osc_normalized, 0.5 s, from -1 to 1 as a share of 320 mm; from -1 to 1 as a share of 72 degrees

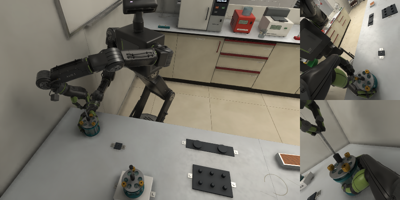R 514 85 37, 31 88 -36, 95 -28 13, 72, tips 15 11 124, 21 104 125, 4 91 126, -13 93 122, -27 93 108. L 514 84 205, 0 -1 -100, 94 -34 0, 5, tips 14 -36 124, 24 -56 125, 6 -56 126, -11 -43 56, -22 -42 51. Base. Camera 726 740 824, -54 -49 -69, -68 73 1

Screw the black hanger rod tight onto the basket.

[0.000, 0.000, 0.000, 0.000, 0.000, 0.000, -0.18, 0.000, 0.000, 0.000, 0.000, 0.000, 0.000, 0.000, 0.000, 0.000, 0.000, 0.000, 0.000, 0.000, 0.000, 0.000, 0.001, -0.002, -0.002, 0.001, -0.004, 0.242, 0.65, 0.008, 0.051, 0.010, 0.003, -0.034, 0.005, 0.000, -0.037, 0.006, -0.002, -0.001, 0.004, 0.000, 0.000, 0.000, 0.000, 0.000, 0.000]
